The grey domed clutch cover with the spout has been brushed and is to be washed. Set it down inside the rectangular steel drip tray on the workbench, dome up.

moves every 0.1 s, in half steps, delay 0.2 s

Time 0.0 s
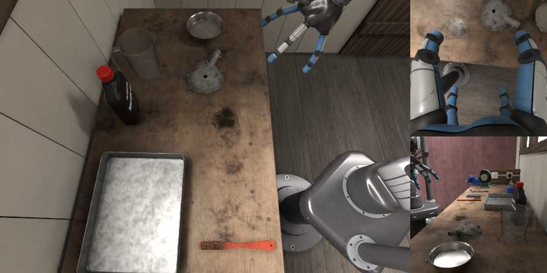C569 R552614367457590497558530576150t500414647i586500647m500586647r414500647e607553282

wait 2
R500498500
R498496501501500502500
R497492502505500504500
R494490506506500506500e521496498
R493488507507498507500e529494500
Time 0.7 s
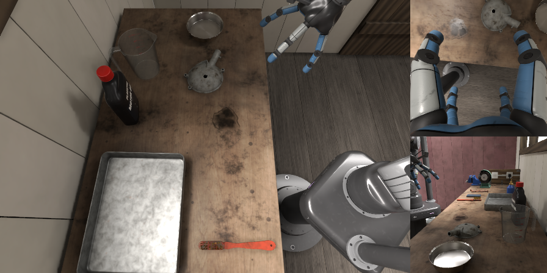C569 R552614367456590497558530576150t500414647i586500647m500586647r414500647e607553282

R492488510508498509500e534494504
R491488511509498511500e535494506
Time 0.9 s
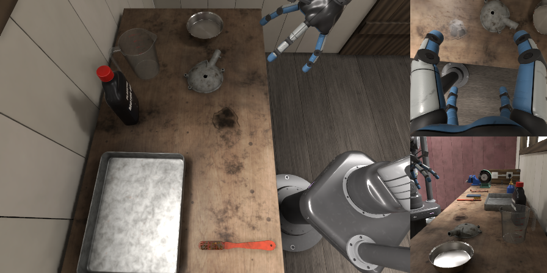C569 R552613368455589499557530576150t500414647i586500647m500586647r414500647e608553282

R487492513509500511500e536496507
R487496516509500511500e537496512
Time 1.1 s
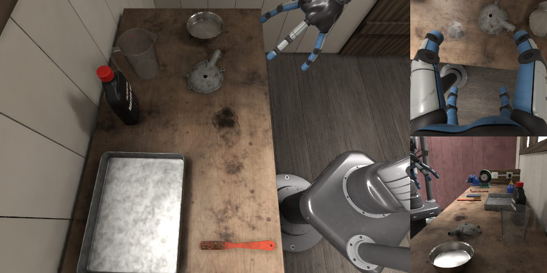C569 R551612369453588500556530577150t500414647i586500647m500586647r414500647e611553282

R485500517508500512500e537496516
R483506518508500512500e534498523
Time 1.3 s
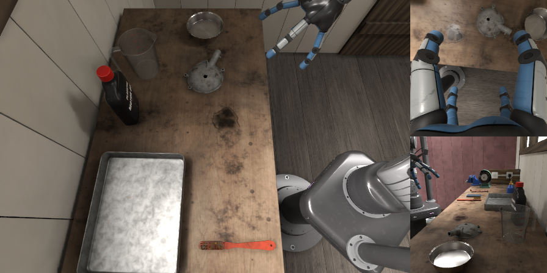C569 R550611370451587502555529578150t500414647i586500647m500586647r414500647e614552283

R482514519505500511500
R479522519504500509500
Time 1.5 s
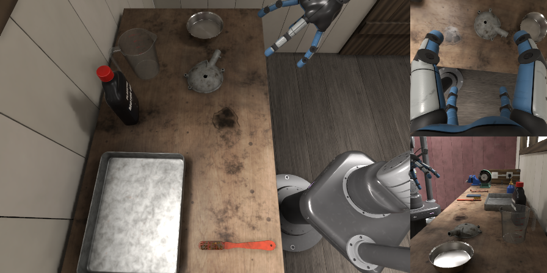C569 R549611371448585505554529579150t500414647i586500647m500586647r414500647e617552284

R477530520503500508500
R474534519e518504538
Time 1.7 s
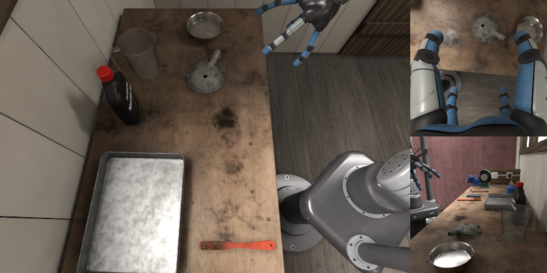C569 R547612372445583506553529579150t500414647i586500647m500586647r414500647e620552286

R473538518502500506500e513506537
R474542515e504506536
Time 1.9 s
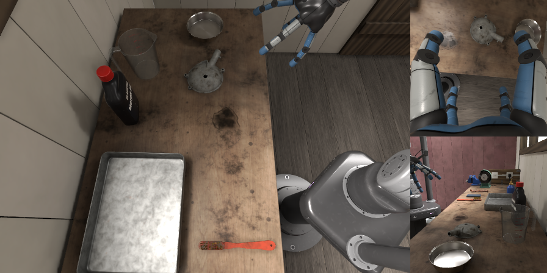C569 R546614374443582506552530580150t500414647i586500647m500586647r414500647e622552289

R476544514e503506534
R478542510e499506532
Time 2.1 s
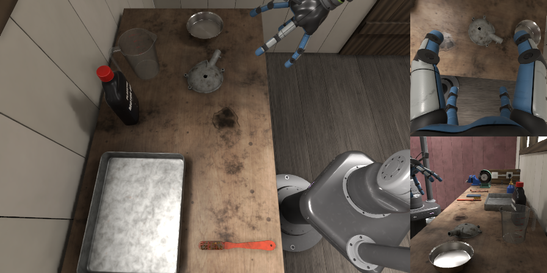C569 R543617376442581507552530580150t500414647i586500647m500586647r414500647e624552292

R481538508500498500500e499506527
R484534506e497506524
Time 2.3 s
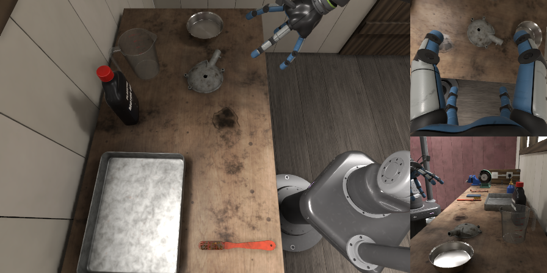C569 R541620377441581507552531580150t500414647i586500647m500586647r414500647e624553295

R486528504
R489520502
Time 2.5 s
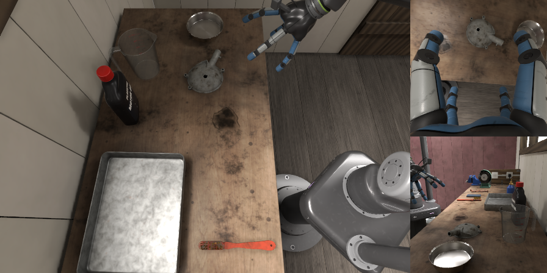C569 R540624377441581507551531580150t500414647i586500647m500586647r414500647e624553298

hold
hold
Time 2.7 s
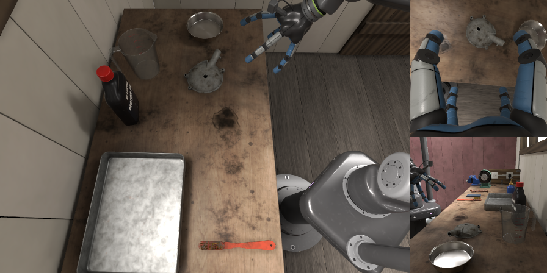C569 R538626378441581506551531580150t500414647i586500647m500586647r414500647e624554299

hold
R499500503t500501500i499500500m500499500r501500500
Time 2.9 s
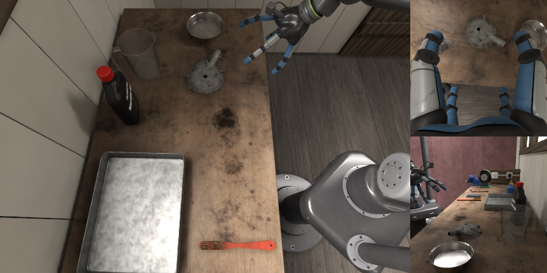C569 R538627378441581506551531580150t500414647i586500647m500586647r414500647e624554300

R497502507500498500500t500507500i494500500m500494500r506500500
R493504512498498501500t500512500i488500500m500488500r512500500
R492506517498496504500t500511500i489500500m500489500r511500500
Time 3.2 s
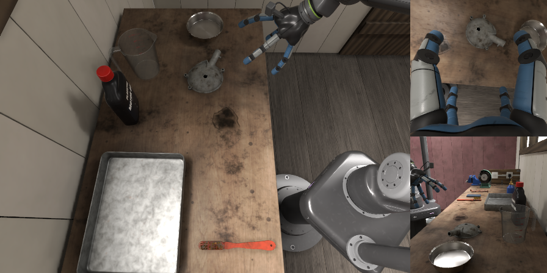C569 R538627378441581506551531580150t500414647i585500647m500585647r415500647e624554300

R488508522496494505500t500509499i490500499m500490499r511500499
R486510529496492505500t500506500i489500500m500489500r511500500
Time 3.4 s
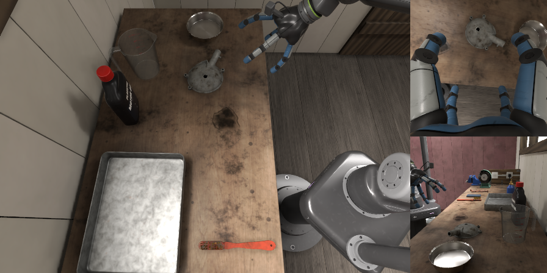C569 R537628379441581506550531581142t500421647i579500647m500579647r421500647e624554302

R482512534494492506500t500505500i489500500m500489500r511500500
R479514538496490508500t500505500i488500500m500488500r512500500e494524559
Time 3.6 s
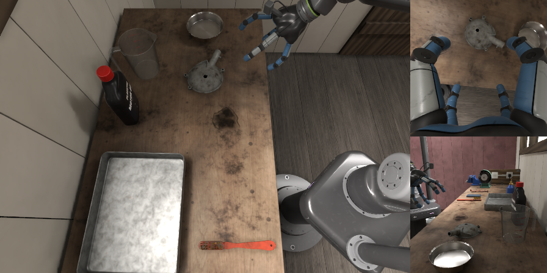C569 R536628380440580504549532581129t500427647i572500647m500572647r428500647e624555305

R476516540494490509500t500506500i489500500m500489500r511500500e486528562
R474518544492488510500t500508500i489500500m500489500r511500500e478532565
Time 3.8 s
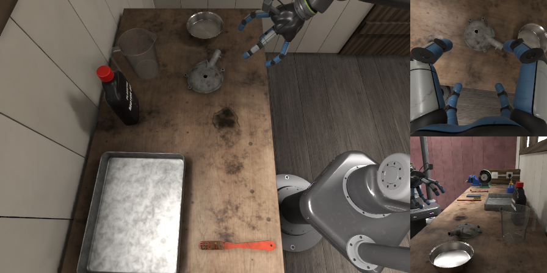C569 R535629383439579502547534582119t500431647i566500647m500566647r435500647e625557309

R472520548492488510500t500508500i488500500m500488500r512500500e476540569
R471522550491486511500t500509500i488500500m500488500r512500500e473544571
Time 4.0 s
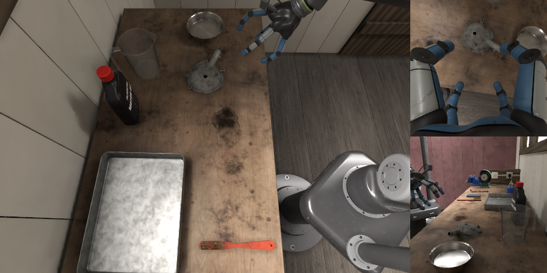C569 R533630386437578499543537582108t500434647i559500647m500559647r441500647e624559314

R469522552493486512500t500509500i488500500m500488500r512500500e470548570
R469524552493486512500t500509500i488500500m500488500r512500500e466552568
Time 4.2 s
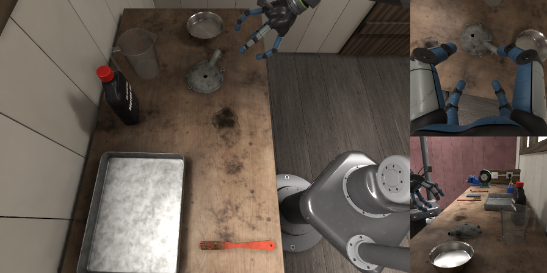C569 R531632389435576494539540583097t500440647i553500647m500553647r448500647e622562320

R468526550493486512500t500510500i489500500m500489500r511500500
R470528549492486510500t500512500i494500500m500494500r506500500
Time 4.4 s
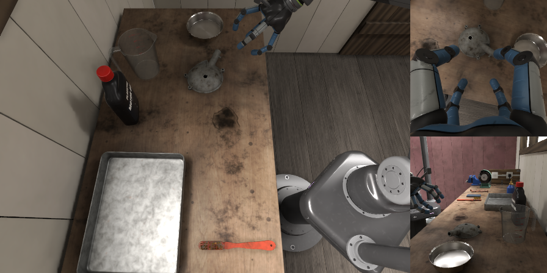C569 R529633393433574490535543583084t500445647i546500647m500546647r455500647e620566326

R469528547491486511500t500512500i496500500m500496500r504500500e464566565
R468530545491488511500t500505500
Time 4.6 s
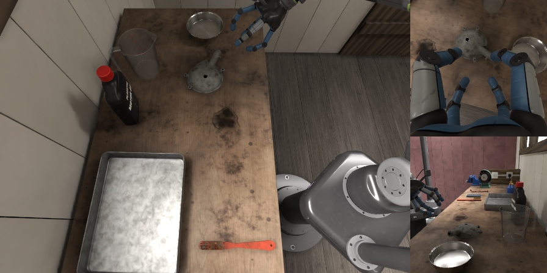C569 R526635397431571486530545584072t500451647i539500647m500539647r462500647e617570331

R468532543493488512500t500506499i488500497m500488497r512500497
R470534542493488512500t500503500i499500500m500499500r501500500
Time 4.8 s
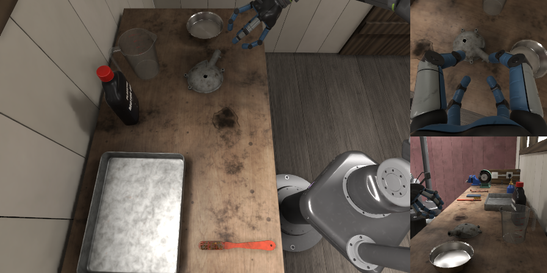C569 R523637401430569481525548584061t500459647i536500647m500536647r464500647e615576337

R471534536492488510500t500504499i496500499m500496499r504500499e459580547
R473534532492488510500t500502500i505500501m500505501r495500501
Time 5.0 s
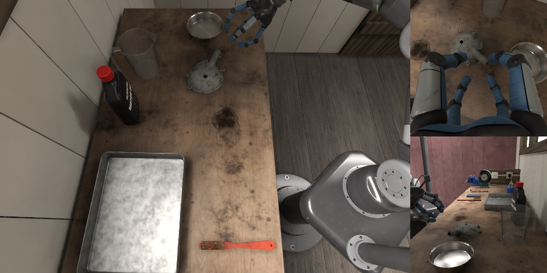C569 R521640404429566477521551583056t500461647i533500646m500533646r467500646e612582341

R475532524494490509500
R479530519496492508500
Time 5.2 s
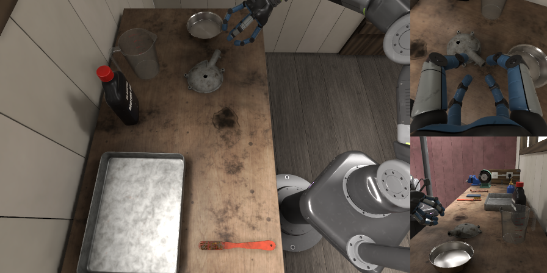C569 R518642408428564473516553583051t500464646i531500646m500531646r469500646e609588346

R482526512496492505500
R487524509496494505500
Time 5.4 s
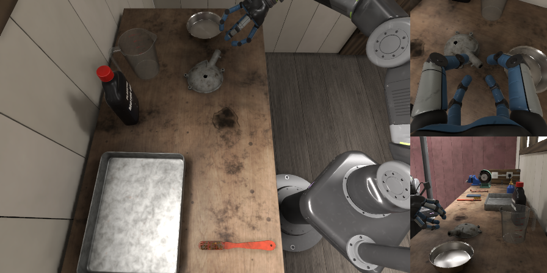C569 R516645410427561470512555582052t500465646i533500646m500533646r467500646e605595349

R491520504
R492514503498498504500
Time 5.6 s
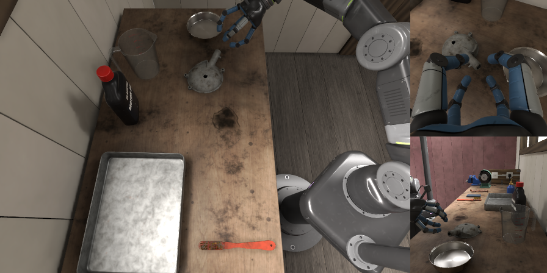C569 R515647411427560468510557582053t500465646i534500646m500534646r466500646e603600351

R496508501
hold
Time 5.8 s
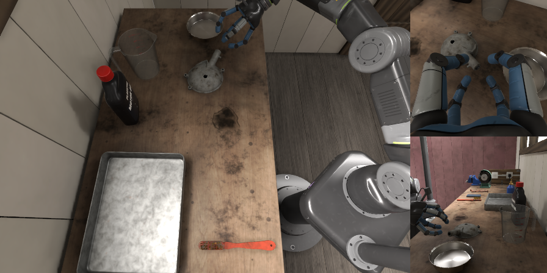C569 R514649411426559466508557581053t500465646i534500646m500534646r466500646e602603352

hold
R496514498
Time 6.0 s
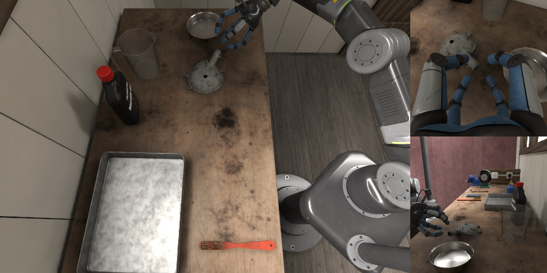C569 R513650411426558465507558581053t500465646i534500646m500534646r466500646e602605352

R488528493
R480546484
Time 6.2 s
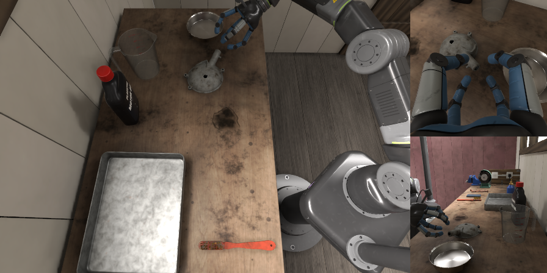C569 R513650411426558465507558581053t500465646i534500646m500534646r466500646e602605352

R473556474
R471554467
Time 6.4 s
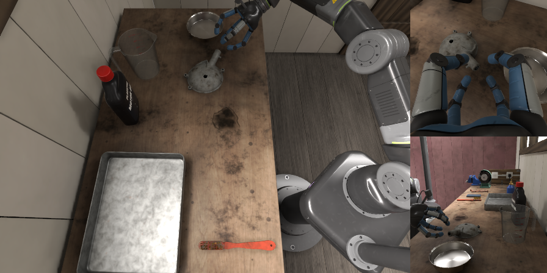C569 R513651411426558465507558581053t500465646i534500646m500534646r466500646e602605352

R472546461
R476532463
